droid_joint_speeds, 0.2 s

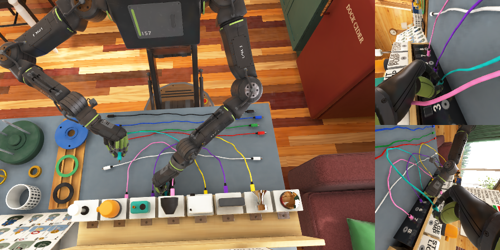R joints 51 65 -64 122 62 -34 -49, 482 -171 192, 72 1 -69, -1 100 -1, 2, tips 13 35 123, 16 60 125, 7 45 65, -10 42 58, -21 41 53. L joints 55 16 -78 70 41 -26 -40, 611 -27 43, 71 4 -70, -3 100 2, 0, tips 14 -36 124, 17 -57 125, 7 -45 63, -11 -43 56, -22 -42 51. Torso joints 454. Base. Camera 706 96 988, -37 -2 -93, 5 100 -4

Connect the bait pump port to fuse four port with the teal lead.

[0.00, 0.00, 0.00, 0.01, -0.01, -0.01, 0.01, 1.00, 0.000, 0.000, 0.000, 0.000, 0.000, 0.000, 0.000, 0.000, 0.000, 0.000, 0.000, 0.000, 0.000, 0.000, 0.000, 0.03, -0.01, -0.02, -0.04, 0.07, 0.03, -0.04, 1.00, 0.000, 0.000, 0.000, 0.000, 0.000, 0.000, 0.000, 0.000, 0.000, 0.000, 0.000, 0.000, 0.000, 0.000, 0.000, 0.000, -0.002, 0.000, 0.00]
